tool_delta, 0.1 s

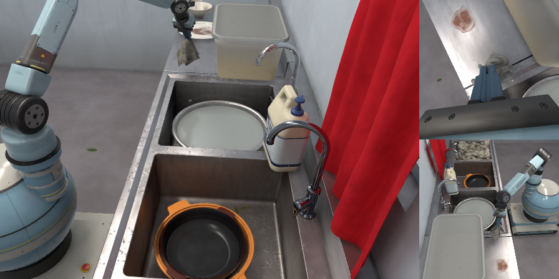R -88 658 1645, 18 86 47, 94 0 -35, 3. Camera 1107, 2 62 78, 100 -3 0

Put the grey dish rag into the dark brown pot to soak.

R479512487498500503503
